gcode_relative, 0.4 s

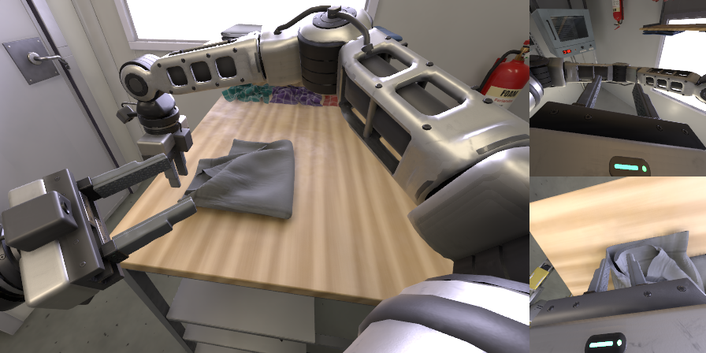R 533 -104 872, 1 0 -100, 76 -65 0, 31. L 314 -63 1029, 2 -99 10, 96 5 29, 56. Base. Head -34 40. Camera 110 -48 1191, 63 -43 -64, -56 -83 0

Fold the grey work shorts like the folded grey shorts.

T1 G91 G1 X19.5 Y-33.5 Z4.5 A0.0 B0.0 C8.0 S43.9
